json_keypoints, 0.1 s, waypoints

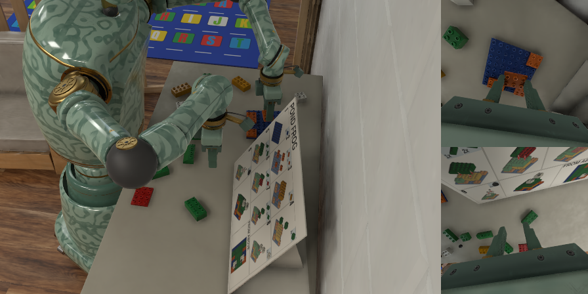R 419 -200 903, 0 -1 -100, 11 -99 1, 36. L 540 101 808, 0 -1 -100, 22 -97 1, 41. Base. Camera 566 -1023 1790, -11 69 -71, 99 15 0
{"right": {"points": [419.2, -199.6, 1022.8, 416.4, -172.7, 902.6, 422.4, -228.0, 903.0]}, "left": {"points": [540.5, 102.7, 927.9, 547.2, 71.8, 808.3, 533.6, 130.9, 807.6]}, "base": [0.0, 0.0, 0.000]}

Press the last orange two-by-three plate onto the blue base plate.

{"right": {"points": [420.1, -198.9, 1022.3, 417.1, -172.0, 902.2, 422.7, -227.4, 902.5]}, "left": {"points": [573.5, 133.8, 917.9, 575.7, 122.4, 798.0, 572.8, 142.8, 797.7]}, "base": [0.3, 0.3, 0.000]}
